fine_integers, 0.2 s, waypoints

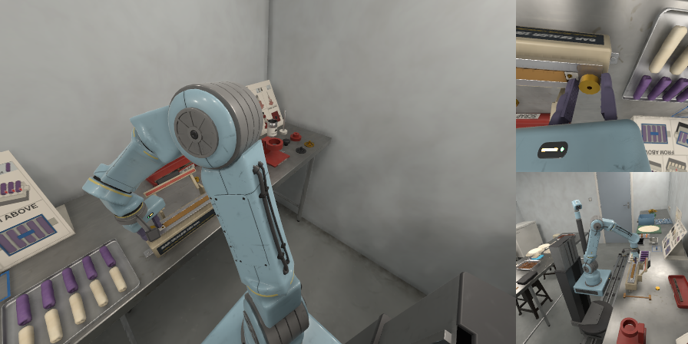R 439 112 80, 0 0 -100, -31 95 0, 35. Base. Camera -2 121 550, 53 -58 -62, -74 -68 0
43937,11162,7995,5001,-31012,44,3474,0,0,0

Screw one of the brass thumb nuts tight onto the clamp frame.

42919,10225,7945,17160,-26319,32,3474,1,65,0
